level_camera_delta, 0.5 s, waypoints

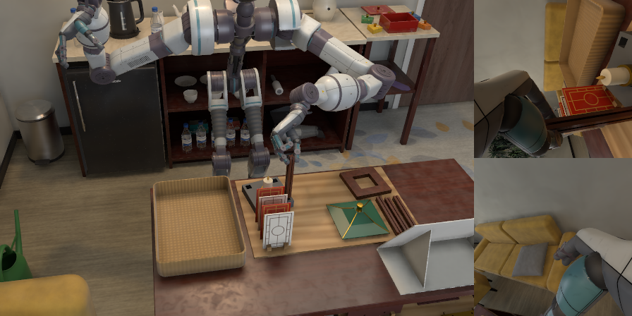R -557 759 1610, 45 58 -68, -89 29 -34, 119, tips 21 -14 152, 30 130 154, 6 130 155. L 203 1007 1317, 26 54 -80, 94 6 35, 4, tips 21 -41 153, 24 -77 155, 9 -56 80. Base. Camera 2015, 1 61 79, 100 -1 0

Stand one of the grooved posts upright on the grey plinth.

R500500500t500500500 L501516500501500501496t501489497i501510497m500501500 B500500500
